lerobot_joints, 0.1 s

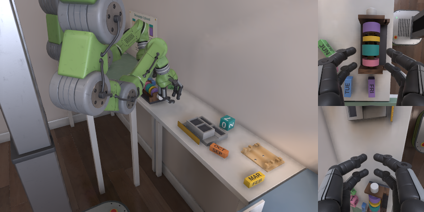R joints -39 -28 77 60 131 111 1, 462 36 97, 36 1 -93, -93 1 -36, 12, tips 18 -15 146, 18 13 146, -18 13 146, -18 -13 146. L joints 25 -7 61 56 127 163 89, 475 297 105, 0 -34 -94, -100 0 0, 60, tips 18 38 146, 18 -38 147, -18 -38 147, -18 38 147. Torso joints 777. Base. Camera -67 -750 586, 44 75 -49, 87 -50 1
{"right_j1.pos": -38.5, "right_j2.pos": -28.3, "right_j3.pos": 76.6, "right_j4.pos": 60.1, "right_j5.pos": 131.1, "right_j6.pos": 111.2, "right_j7.pos": 0.5, "right_grip.pos": 9, "right_thumb_x.pos": 18.4, "right_thumb_y.pos": -14.8, "right_thumb_z.pos": 145.6, "right_index_x.pos": 18.4, "right_index_y.pos": 12.9, "right_index_z.pos": 145.7, "right_middle_x.pos": -18.4, "right_middle_y.pos": 13.3, "right_middle_z.pos": 145.6, "right_ring_x.pos": -18.4, "right_ring_y.pos": -13.3, "right_ring_z.pos": 145.6, "left_j1.pos": 25.2, "left_j2.pos": -7.0, "left_j3.pos": 61.5, "left_j4.pos": 56.2, "left_j5.pos": 127.0, "left_j6.pos": 163.3, "left_j7.pos": 89.5, "left_grip.pos": 48, "left_thumb_x.pos": 18.1, "left_thumb_y.pos": 38.0, "left_thumb_z.pos": 146.3, "left_index_x.pos": 18.4, "left_index_y.pos": -38.4, "left_index_z.pos": 146.7, "left_middle_x.pos": -18.4, "left_middle_y.pos": -38.4, "left_middle_z.pos": 146.5, "left_ring_x.pos": -18.4, "left_ring_y.pos": 38.1, "left_ring_z.pos": 146.9, "t1.pos": 776.5, "forward.pos": 0.0, "left.pos": 0.0, "turn_left.pos": 0.0}

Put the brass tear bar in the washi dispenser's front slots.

{"right_j1.pos": -32.4, "right_j2.pos": -28.7, "right_j3.pos": 80.2, "right_j4.pos": 56.0, "right_j5.pos": 132.5, "right_j6.pos": 119.8, "right_j7.pos": -9.3, "right_grip.pos": 6, "right_thumb_x.pos": 18.4, "right_thumb_y.pos": -12.5, "right_thumb_z.pos": 145.2, "right_index_x.pos": 18.4, "right_index_y.pos": 8.7, "right_index_z.pos": 144.8, "right_middle_x.pos": -18.4, "right_middle_y.pos": 9.5, "right_middle_z.pos": 144.7, "right_ring_x.pos": -18.4, "right_ring_y.pos": -9.5, "right_ring_z.pos": 144.7, "left_j1.pos": 25.2, "left_j2.pos": -7.0, "left_j3.pos": 61.5, "left_j4.pos": 56.1, "left_j5.pos": 127.0, "left_j6.pos": 163.3, "left_j7.pos": 89.5, "left_grip.pos": 48, "left_thumb_x.pos": 18.1, "left_thumb_y.pos": 38.1, "left_thumb_z.pos": 146.3, "left_index_x.pos": 18.4, "left_index_y.pos": -38.7, "left_index_z.pos": 146.7, "left_middle_x.pos": -18.4, "left_middle_y.pos": -38.3, "left_middle_z.pos": 146.6, "left_ring_x.pos": -18.4, "left_ring_y.pos": 37.4, "left_ring_z.pos": 146.2, "t1.pos": 776.5, "forward.pos": 0.1, "left.pos": 0.0, "turn_left.pos": 0.0}
